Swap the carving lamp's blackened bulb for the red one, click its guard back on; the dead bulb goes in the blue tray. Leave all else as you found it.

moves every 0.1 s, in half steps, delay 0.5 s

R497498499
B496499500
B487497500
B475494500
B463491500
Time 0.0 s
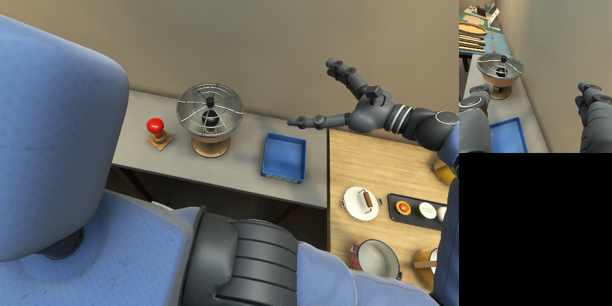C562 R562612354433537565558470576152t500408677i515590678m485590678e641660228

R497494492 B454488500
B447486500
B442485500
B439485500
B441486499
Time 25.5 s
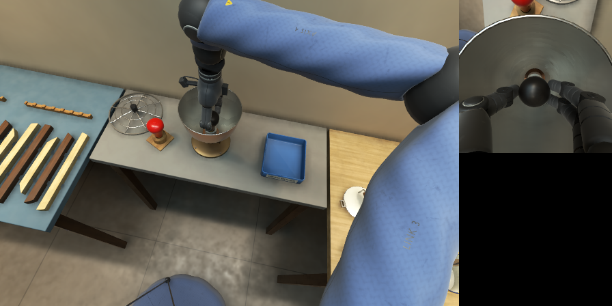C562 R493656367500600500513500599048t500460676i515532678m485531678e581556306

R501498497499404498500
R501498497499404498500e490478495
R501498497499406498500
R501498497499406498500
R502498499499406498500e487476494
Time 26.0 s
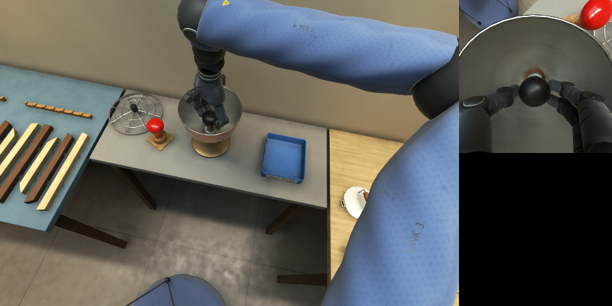C562 R493656367500600501433499574048t500461676i515532678m485531678e580551304

R502498499499406498500
R502498499499404498500
R502498499500404500500e487476494
R502498499502404499500
R502498499501402497500
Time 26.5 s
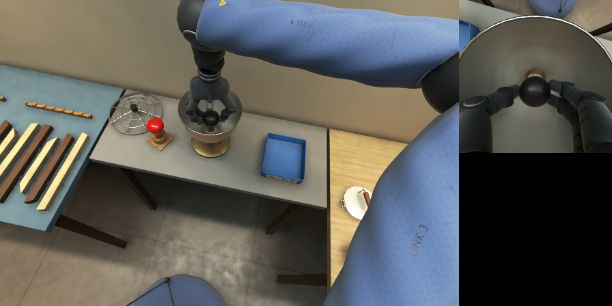C562 R492656366500600500400500493048t500461676i515532678m485532678e578545302

R503498501501402497500e480472492
R501498502502402499500
R502498499502402499500t500516496i500482495m500484496e482472489
R503498501500400500500
R501498502502400499500
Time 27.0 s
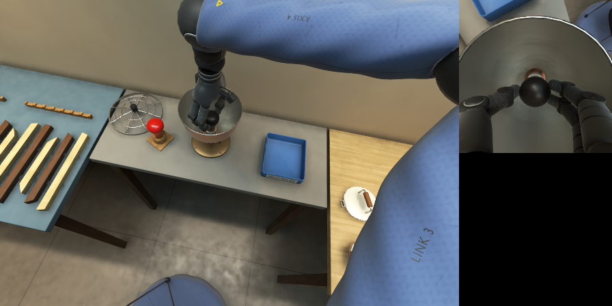C562 R492656366499600500445500416048t500461676i515533678m485532678e575537300

R501498502502402499500e477470489
R501498502502402499500
R501498502502400499500
R501498502500400500500e473472490
R498498501500402500500
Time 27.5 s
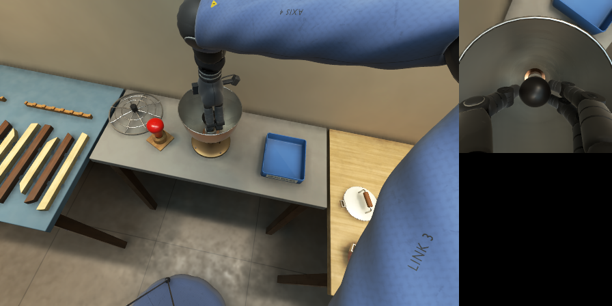C562 R493656366500600499535499406048t500461676i515533678m485532678e569529297

R498498501502402499500
R498498501500400500500e471474489
R498498501500400500500
R497498499500402500500
R497498499500402500500t500518496i500485496m500486496e464474489
